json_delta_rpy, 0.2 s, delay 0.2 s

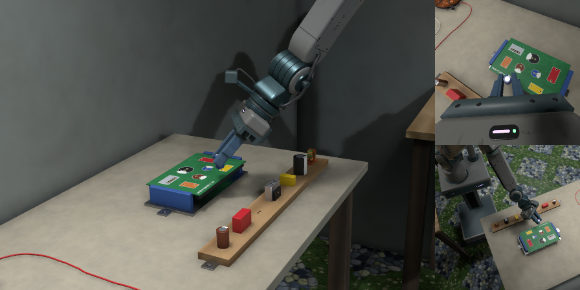R 584 399 93, 51 42 -75, 64 -77 0, 17. Camera 0 1240 490, 54 -77 -34, -83 -56 -4

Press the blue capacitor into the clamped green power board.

{"arm": {"position": {"x": 8.6, "y": -4.7, "z": -0.5}, "rotation": {"roll": 0.0, "pitch": -0.3, "yaw": -8.1}, "grip": 0.00}}
